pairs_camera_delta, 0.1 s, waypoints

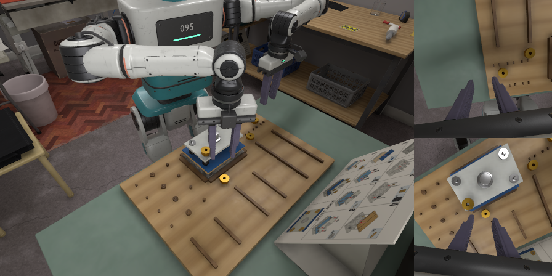R 41 38 658, -1 72 69, 99 -7 8, 42. L 222 -145 902, -1 72 69, -74 46 -50, 42. Base. Camera 619, 1 -72 -69

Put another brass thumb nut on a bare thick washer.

R: position x=+7 y=+17 z=+9 rotation rx=+0.2 ry=-9.3 rz=-8.8 | L: position x=-1 y=+0 z=+0 rotation rx=-0.4 ry=+0.1 rz=-0.1
